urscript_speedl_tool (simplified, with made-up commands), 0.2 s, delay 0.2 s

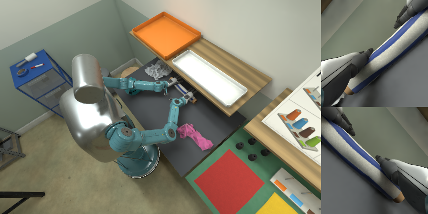R 119 1084 692, 37 88 28, 71 -47 53, 30, tips 55 103 75, 27 143 97, 4 153 102. L 7 1084 844, 38 88 28, -70 47 -53, 30, tips 55 -104 75, 27 -144 97, 4 -153 102. Base. Camera 1073, -11 86 50, 99 13 0

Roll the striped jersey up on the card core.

right: speedl(in_tool([-0.003, 0.043, 0.024, 0.00, 0.00, 0.00]), a=5)
right: rq_move(174)
right: set_thumb([0.000, 0.000, 0.000])
right: set_index([0.000, 0.000, 0.000])
right: set_middle([0.000, 0.000, 0.000])
left: speedl(in_tool([0.004, -0.043, 0.018, 0.00, 0.00, 0.00]), a=5)
left: rq_move(175)
left: set_thumb([0.000, 0.000, 0.000])
left: set_index([0.000, 0.000, 0.000])
left: set_middle([0.000, 0.000, 0.000])
set_base([0.000, 0.000, 0.00])
